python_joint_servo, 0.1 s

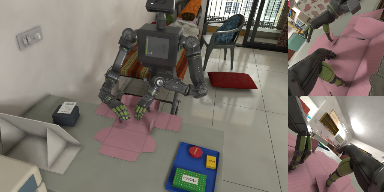R joints 29 14 -21 78 87 -40 -64, 606 -36 844, 44 57 -69, 42 55 72, 96, tips 14 -16 121, 21 105 124, 4 106 125, -12 107 122, -28 105 102. L joints 38 24 -53 110 28 -79 30, 457 27 797, 1 1 -100, -86 51 0, 93, tips 15 7 124, 21 -101 125, 4 -100 126, -12 -102 122, -28 -100 105. Torso joints 367. Base. Camera 1591 382 1703, -80 -25 -55, -31 95 3
right.servo_j([0.512, 0.247, -0.360, 1.356, 1.520, -0.697, -1.113])
right.gripper.move(0.096)
right.move_thumb(0.014, -0.016, 0.121)
right.move_index(0.021, 0.105, 0.124)
right.move_middle(0.004, 0.106, 0.125)
right.move_ring(-0.012, 0.107, 0.122)
right.move_little(-0.028, 0.105, 0.102)
left.servo_j([0.669, 0.411, -0.932, 1.926, 0.482, -1.385, 0.520])
left.gripper.move(0.093)
left.move_thumb(0.015, 0.007, 0.124)
left.move_index(0.021, -0.101, 0.125)
left.move_middle(0.004, -0.100, 0.126)
left.move_ring(-0.012, -0.102, 0.122)
left.move_little(-0.028, -0.100, 0.105)
torso.move(0.367)
base.move(0.000, 0.000, 0.000)

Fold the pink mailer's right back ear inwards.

right.servo_j([0.512, 0.244, -0.357, 1.349, 1.528, -0.697, -1.124])
right.move_thumb(0.015, -0.013, 0.123)
right.move_index(0.021, 0.106, 0.125)
right.move_middle(0.004, 0.102, 0.126)
left.servo_j([0.668, 0.404, -0.939, 1.894, 0.500, -1.392, 0.511])
left.gripper.move(0.094)
left.move_thumb(0.015, 0.007, 0.125)
left.move_middle(0.004, -0.103, 0.127)
left.move_little(-0.028, -0.101, 0.104)
